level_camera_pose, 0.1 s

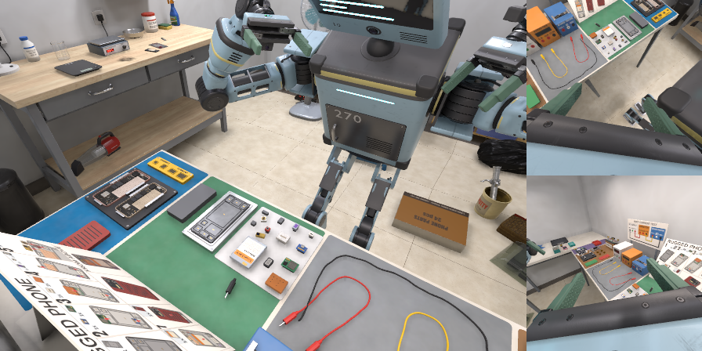R 42 185 654, 34 21 -92, -92 -14 -37, 110. L 436 262 587, -62 77 -15, -10 11 99, 110. Base. Camera 1452, 0 64 77, 100 0 0
R511546413534521408408486463110 L609566397438577485490511599110 B500500500

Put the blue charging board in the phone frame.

R510547413534521408408486463110 L608566396438577485490511599110 B503499500
